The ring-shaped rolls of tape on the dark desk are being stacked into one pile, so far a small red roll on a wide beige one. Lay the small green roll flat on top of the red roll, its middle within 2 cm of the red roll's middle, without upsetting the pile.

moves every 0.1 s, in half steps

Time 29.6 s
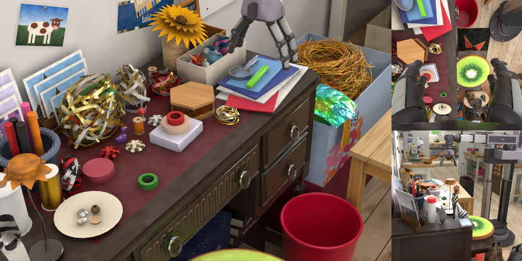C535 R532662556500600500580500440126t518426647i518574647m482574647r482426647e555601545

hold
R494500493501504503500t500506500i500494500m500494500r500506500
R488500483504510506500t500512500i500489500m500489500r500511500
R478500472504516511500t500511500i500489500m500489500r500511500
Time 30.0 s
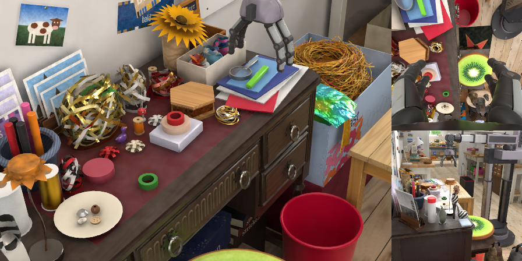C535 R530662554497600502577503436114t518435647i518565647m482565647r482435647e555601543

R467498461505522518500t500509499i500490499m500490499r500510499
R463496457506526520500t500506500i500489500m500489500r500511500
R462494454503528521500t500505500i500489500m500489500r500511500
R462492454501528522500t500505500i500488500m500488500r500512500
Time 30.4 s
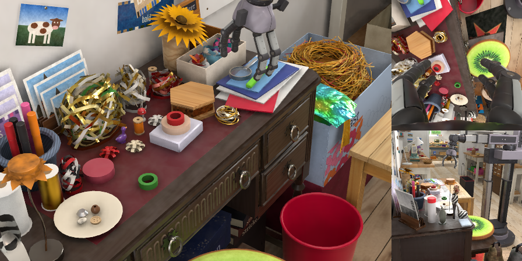C535 R522661545483598507561516422092t518444647i518552647m482552647r482448647e556601533

R464492455501526522500t500507500i500489500m500489500r500511500
R464490455499526522500t500508500i500496500m500496500r500504500
R464488455496526523500t500508500i500497500m500497500r500503500
R462486454495526524500t500499500i500498500m500498500r500502500
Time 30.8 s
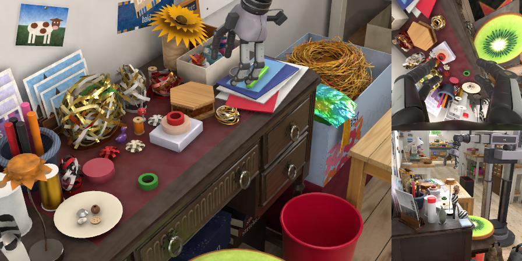C535 R513659535469594511541524412076t518453647i518545647m482545647r482455647e556601522

R463484457494524523500t500504500i500486499m500486499r500514499
R463482457493524525500t500501500i500499500m500499500r500501500
R464482457491524524500t500505500
R465480456488524525500t500503500
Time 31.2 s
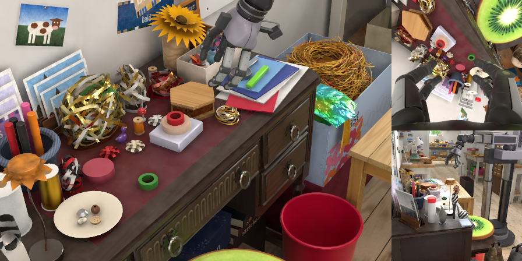C535 R505655525454588513519524405070t518455647i518541647m482541647r482459647e557601512

R466480458487522525500
R465478456487520525500
R464476455487520525500
R464474457485520524500
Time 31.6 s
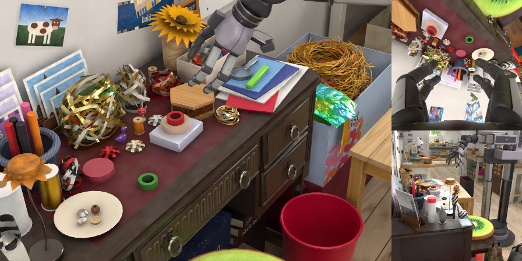C535 R497650516441580513500515401070t518457647i518543647m482543647r482457647e557601504

R464474457482518525500
R469476462483516523500
R477480470485512518500
R481484478490508513500
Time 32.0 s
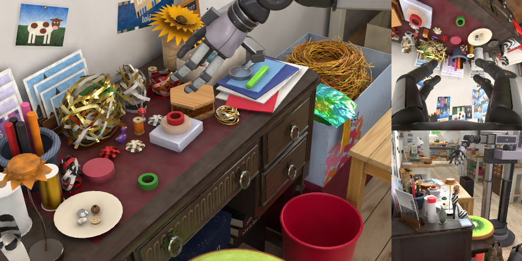C535 R490645508431572511487503401070t518457647i518543647m482543647r482457647e557601498

R489490486494506508500
R494494493496502505500
hold
hold
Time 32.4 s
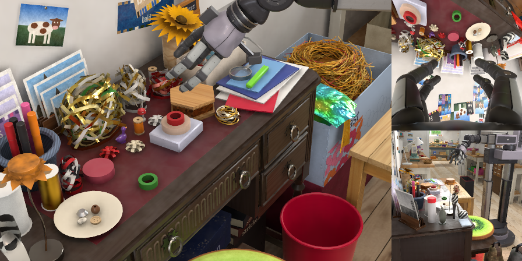C535 R489644507429570510486500401070t518457647i518543647m482543647r482457647e557601497

hold
R500502500
R500510500e499510497
R500520500e499520497
R500530500e501530498
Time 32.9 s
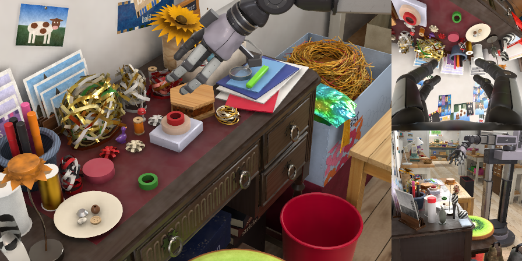C535 R489646507429570510486500401070t518457647i518543647m482543647r482457647e557603497

R500536500e498536499
R500546500e496542498
R500554500e494544499
R500558500e492544498
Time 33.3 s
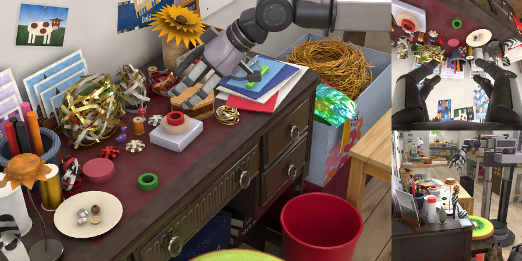C535 R489655507430571510486500401070t518457647i518543647m482543647r482457647e557612497

R500552500e496544498
R500552500e498544499
R500550500e498544499
R498552499e496544498
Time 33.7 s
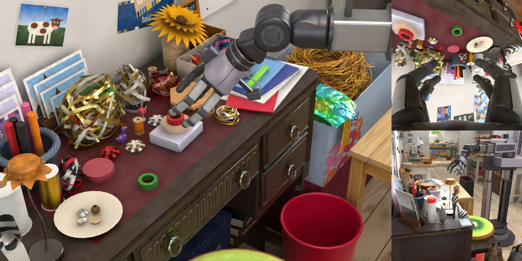C535 R489666507430571510486500401070t518457647i518543647m482543647r482457647e556622497

R500552500e498542499
R500550500e498542499
R500550500e500544500
R500550500e498544499
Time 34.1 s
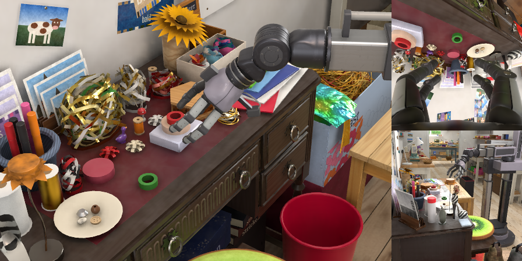C535 R489675507430571510486500401070t518457647i518543647m482543647r482457647e556632497

R500552500e498544499
R500550500e498544499
R500552500e498544499
R500550500e498544499
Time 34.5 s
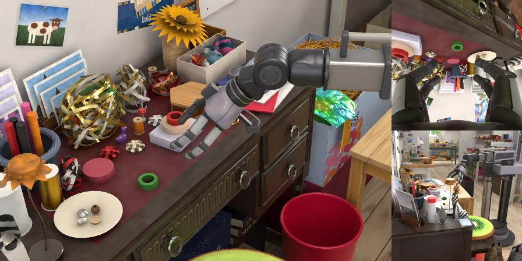C535 R489686507431571510486500401070t518457647i518543647m482543647r482457647e556642497

R500550500e500544500
R500552500e498544499
R500550500e498544499
R500550500e498544499
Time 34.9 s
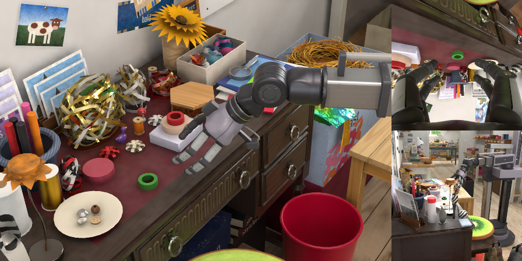C535 R489696507430571510486500401070t518457647i518543647m482543647r482457647e556652497

R500550500e498544499
R500548500e501544498
R500540500e505544498
R500528500e505534498
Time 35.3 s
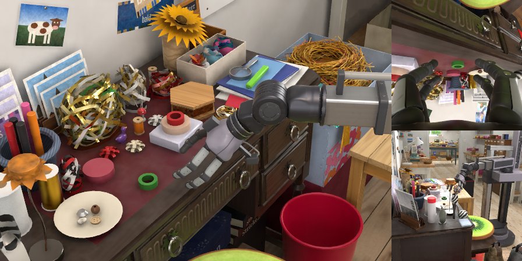C535 R489705507429570510486500401070t518457647i518543647m482543647r482457647e557662497

R500516500e503518499
R500506500
hold
hold
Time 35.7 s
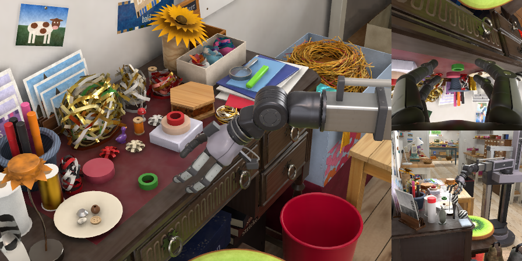C535 R489707507429570510486500401070t518457647i518543647m482543647r482457647e557664497

R483502503
R463504505499500497500
R445508506500500496500
R436506506500500496500
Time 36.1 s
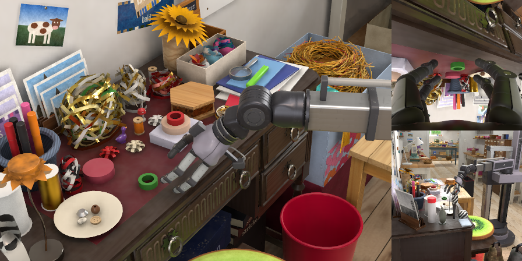C535 R480708508431571510486500401070t518457647i518543647m482543647r482457647e549664498

R441506504500500496500
R454504503
R470502504499500497500
R483502503
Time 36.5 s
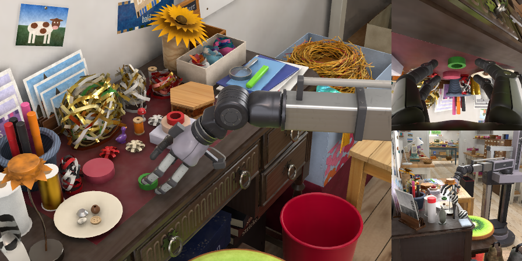C535 R471709509432573510486500401070t518457647i518543647m482543647r482457647e538664499

R491500500
hold
hold
hold
R488504503500500496500i500499500m500499500r500501500
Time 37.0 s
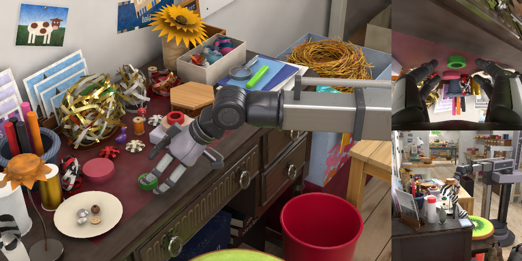C535 R470709509432573510486500401070t518457647i518543647m482543647r482457647e537664499

R474508504499500493500t500504500i500494500m500494500r500506500
R468510503499500493500t500502500i500498500m500498500r500502500
R472510503499500493500t500507500i500495500m500495500r500505500
R479508503t500505500i500495500m500495500r500505500
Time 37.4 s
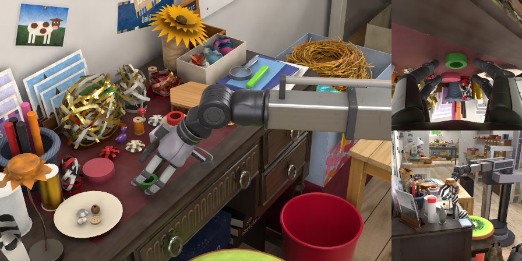C535 R465711509436576509486500401063t518460647i518539647m482539647r482461647e529664500

R486506502500500496500t500505500
Rt500505500i500495500m500495500r500505500
R498500499500500500500t500504499i500495499m500495499r500505499
Rt500509499i500488498m500488498r500512498
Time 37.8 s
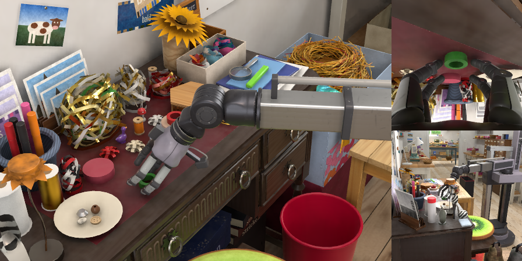C535 R463712509438578509486500401050t518467647i518534647m482533647r482467647e526664500

Rt500512497i500483496m500483496r500517496
Rt500514497i500481495m500481495r500519495
Rt500513496i500482495m500485496r500515496
Rt500515497i500480495m500489498r500511498
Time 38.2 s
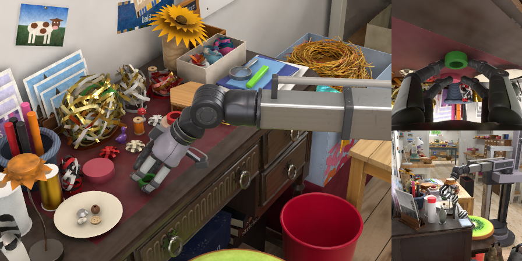C535 R463712509438578509486500401037t518473646i518526645m482513642r482487642e526664500

Ri500481495m500495499r500505499
Rt500511497i500485496m500501501r500499501
Rt500508498i500489498m500507503r500493503
Rt500506499i500491499m500510504r500490504
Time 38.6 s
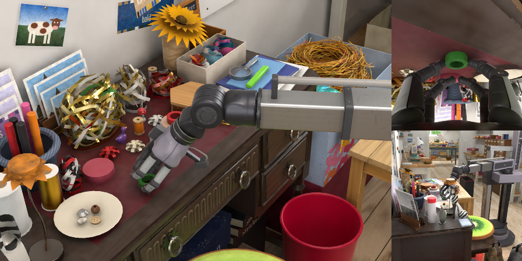C535 R463712509438578509486500401037t518474646i518527646m482511642r482489642e526664500

Rt500504499i500494499m500510503r500490503
R500496500t500503499i500495499m500508502r500492502
R500484500t500502499i500496499m500506501r500494501e500484500
R500466500t500502500i500497500m500504501r500496501e502468501
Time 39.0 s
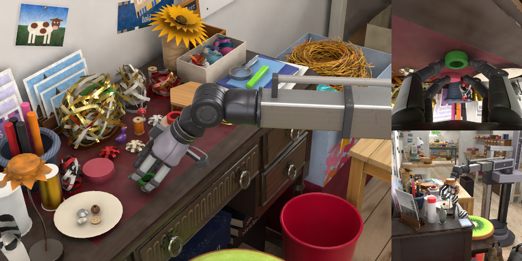C535 R463710509437577509486500401039t518472646i518527647m482522646r482478646e526663500

R500452500t500504499i500495499m500501500r500499500e503458499
R500446500t500507499i500490498m500496499r500504499e504454500
R500448500i500489497m500495498r500505498e504456500
R500452500t500507499m500495499r500505499e500456500
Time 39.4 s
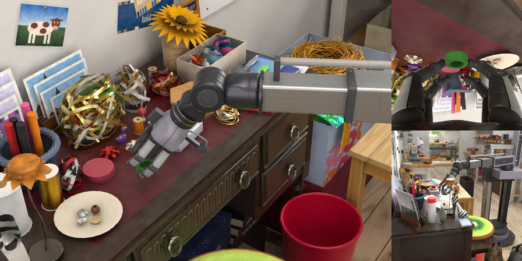C535 R463700509436577509486500401038t518473647i518527647m482520645r482480645e527653500

R500466500t500506499i500492498m500499500r500501500e495462502
Rt500505499i500494499m500503501r500497501
Rt500504499i500495499m500504501r500496501
Rt500503499i500496499m500504501r500496501
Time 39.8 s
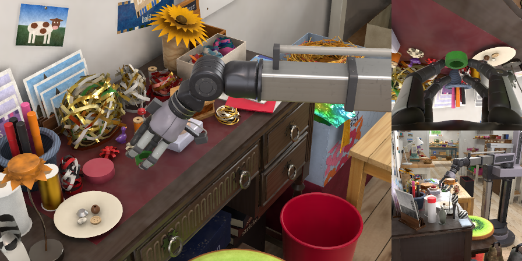C535 R463696509437577509486500401039t518473647i518527647m482521645r482479645e526648500

Ri500496499m500503501r500497501
Rt500502500i500497500m500503501r500497501
R502498505
R508494521500502504500t500503499i500496499m500501500r500499500
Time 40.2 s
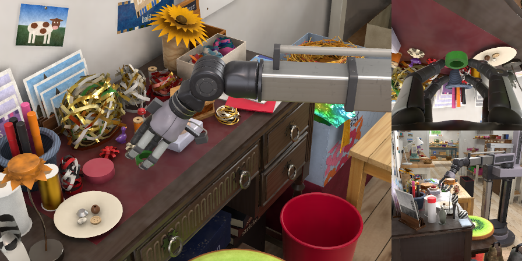C535 R463695510437577509486500401040t518472647i518528647m482524646r482476646e526648501

R518486541502506510500
R530480564502510514500i500496499
R539478584503512517500i500495499m500499500r500501500
R540480591503512512500t500505499i500491498m500496499r500504499
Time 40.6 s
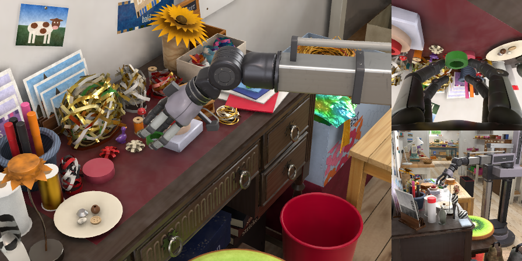C535 R470691525430570515479500402039t518472647i518528647m482524646r482476646e536648509

R540484595502512510500t500507498i500489497m500494498r500506498
R538488594503514508500
R535492586502514505500t500506499i500492498m500498500r500502500
R531496576501510503500t500505500i500493499m500501501r500499501
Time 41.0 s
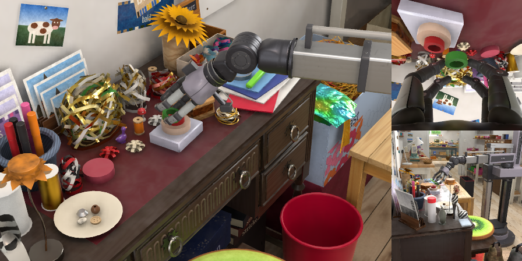C535 R478689545429567523470500405038t518473647i518527646m482519645r482481645e545648522

R523498561501508503500t500504499i500494499m500503501r500497501
R516500542502506501500t500504499i500495499m500503501r500497501
R509500524500504500500t500503499i500496499m500504501r500496501
R506498511
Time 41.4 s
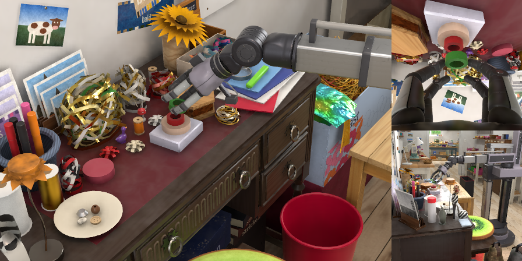C535 R481689553429566525466499406039t518473647i518528647m482523646r482477646e548648529

Rt500502499i500497499m500503500
Rr500498500
Rm500501500r500499500
R498502499501500498500t500506499i500490498m500495499r500505499
R494508504500500496500t500510498i500485496m500489497r500510497
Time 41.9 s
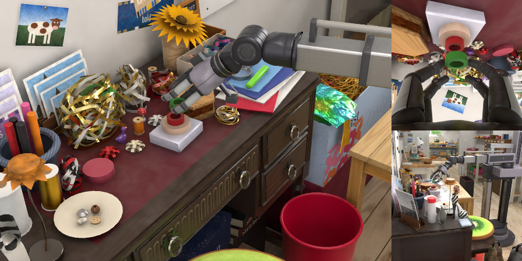C535 R481689554429566525466500406039t518472646i518528646m482524646r482476646e548648529

R490514508497502492500t500512497i500483495m500488496r500512496
R486520511495502487500t500510497i500486496m500494498r500506498
R487524509494500484500t500507499i500490498m500502501r500499501
R492522507494500484500t500505499i500492498m500506502r500494502
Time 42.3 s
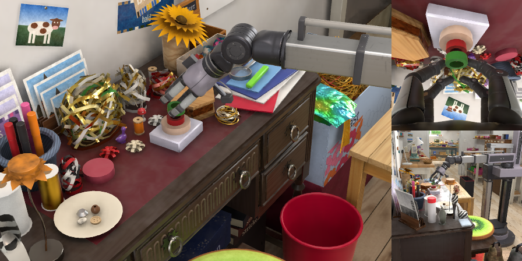C535 R479693555436573524465500406037t518473647i518527646m482514643r482486643e542648532

R496518505495500487500t500504499i500494499m500507502r500493502
R497512501497500492500t500503499i500495499m500506501r500494501
R497508501498500495500i500496499m500505501r500495501
Rt500503499i500497499r500496501
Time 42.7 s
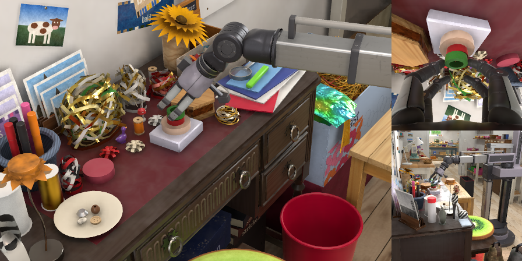C535 R478696556441578522465500406039t518472647i518527646m482522645r482478645e538648534

Ri500496500r500498501
Rt500506499i500491498m500497500r500503499
Rt500508498i500488497m500494498r500507498
Rt500506499i500491498m500495499r500505499
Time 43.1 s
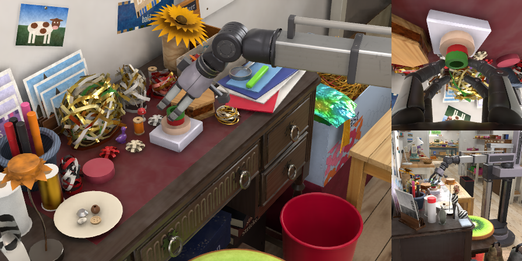C535 R478696556441578522465500406038t518473647i518527647m482521645r482480645e538648534

Rt500501500i500498500m500501500r500498501
Rt500499500i500501500m500505501r500494501
Rt500498500i500502500m500506501r500494501
Rt500498500i500503500m500505501r500495501
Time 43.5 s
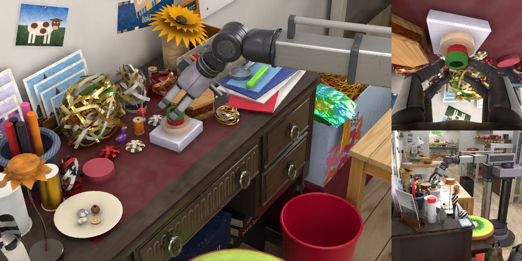C535 R478696556441578522465500406042t518471647i518529647m482523645r482477646e538648534

Rt500497500i500503500m500505501r500496501
Rt500494500i500506500m500509501r500491501
Rt500495500m500509501r500491500
Ri500503500
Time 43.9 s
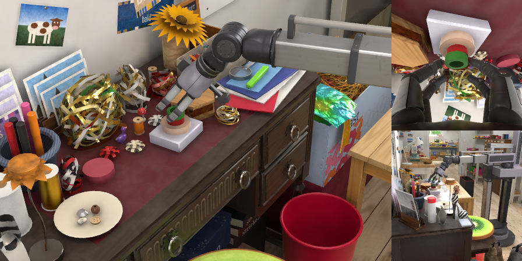C535 R478696556441578522465500406052t518466647i518534647m482531646r482469647e538648534

hold
R503500499t500498500i500502500m500504500r500496500
R511498496t500492500i500508500m500509500r500492500
R524496491501500503500t500490500i500510500m500511500r500490500
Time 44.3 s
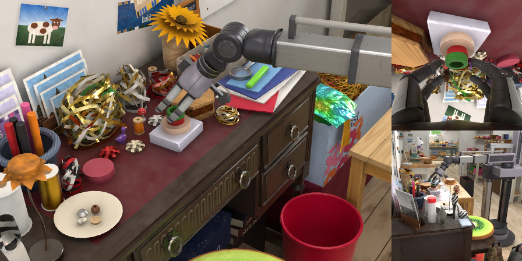C535 R479696556441578522465500406059t518462647i518537647m482537647r482463647e539648534

R542490484503500508500m500508500
R561486477504500511500
R577484471504500511500
R584482470505500513500
